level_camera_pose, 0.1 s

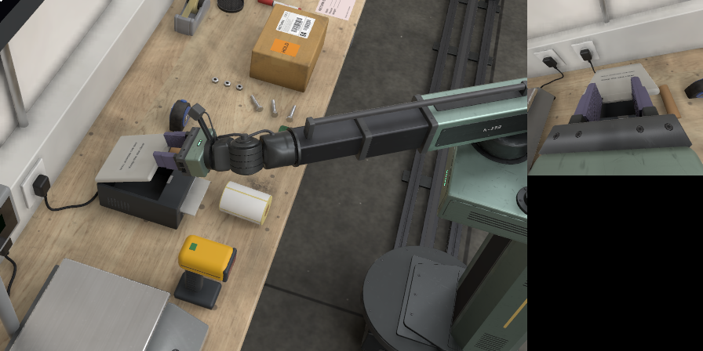R -100 1125 948, -91 31 28, 30 0 96, 48. Camera 2213, 7 78 62, 100 -10 0
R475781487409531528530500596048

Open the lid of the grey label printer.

R471775488406518529530500596032
